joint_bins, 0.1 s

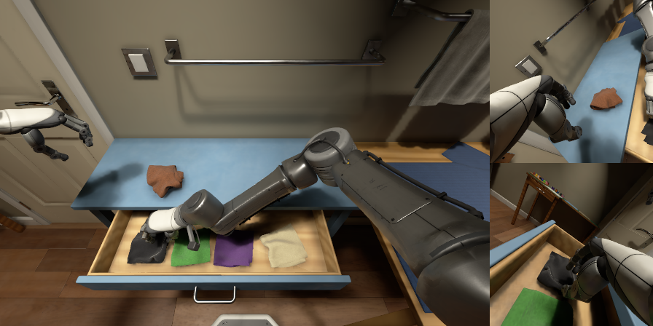R joints 74 10 -111 93 -2 -16 81, 399 266 773, 0 26 -97, 4 97 26, 33, tips 15 27 134, 25 75 135, 6 77 135, -11 76 132. L joints 108 110 -117 122 120 -30 -27, 528 447 1042, 13 -11 -99, -76 63 -17, 47, tips 13 -19 134, 25 -82 135, 7 -82 135, -11 -83 131. Torso joints 714. Base. Head 0 47. Camera 134 4 1412, 68 0 -73, 0 -100 0

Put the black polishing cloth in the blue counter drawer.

124 127 128 124 127 130 126 82 128 128 128 128 128 128 128 128 128 128 128 128 128 128 128 128 128 128 128 114 128 128 128 128 128 128 128 128 128 128 128 128 128 128 128 128 128 128
